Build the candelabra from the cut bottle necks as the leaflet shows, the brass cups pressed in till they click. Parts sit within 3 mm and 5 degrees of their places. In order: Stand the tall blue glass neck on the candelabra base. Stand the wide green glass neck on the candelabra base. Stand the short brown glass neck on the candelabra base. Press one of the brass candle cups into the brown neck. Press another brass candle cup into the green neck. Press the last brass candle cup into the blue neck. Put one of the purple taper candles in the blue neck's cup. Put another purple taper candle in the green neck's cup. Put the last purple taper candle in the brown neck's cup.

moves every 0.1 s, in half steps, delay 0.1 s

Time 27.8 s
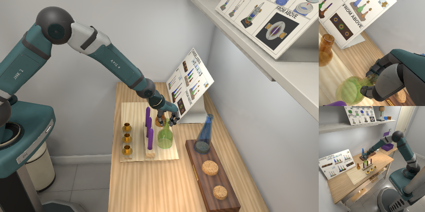C536 R519663444500600500594500535023t515526624i521563626m504564625e432551408

R500478500
R504458495
R516448480499504498500t501514497
R533450462500508500500t501513497i499492498
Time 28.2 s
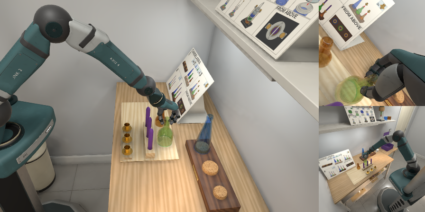C536 R519659444500600500594500535023t515525624i522563625m504563625e430549407

R554460439500514500500t502515496i499491497m500494498
R566470425500516500500t502517496i499489497
R571476414500518500500m500493498
R570476413500518500500
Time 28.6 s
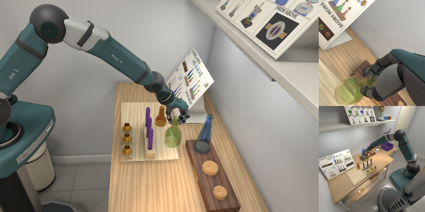C536 R529650433500600500596500526022t516526624i522563625m504563625e431549402

R573478413499516498500t501517495
R578480417499516498500
R587482428499514498500
R592484436499512498500
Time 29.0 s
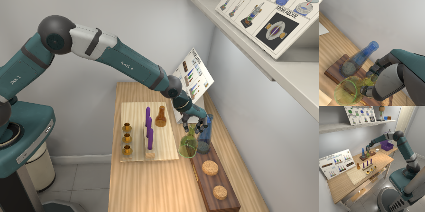C536 R544646416499600500599501515022t516526624i522563626m504563625e438554396

R586492450499508498500
R575502462499506498500
R552516477
R529526489501502497500
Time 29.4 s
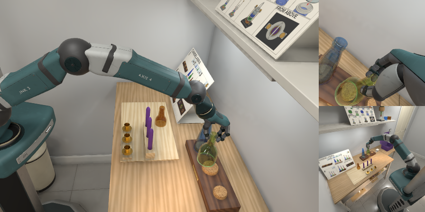C536 R563645405499600500600501508022t516526624i522563626m504563625e451571393

R510520496
hold
hold
hold
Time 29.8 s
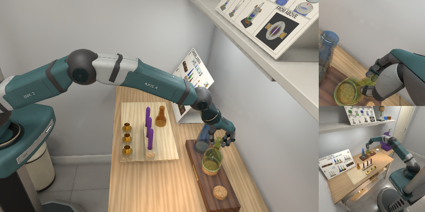C536 R566648404500600500600500507022t516526624i522563626m504563625e452573392

hold
R501508497
R500516496
R500522496
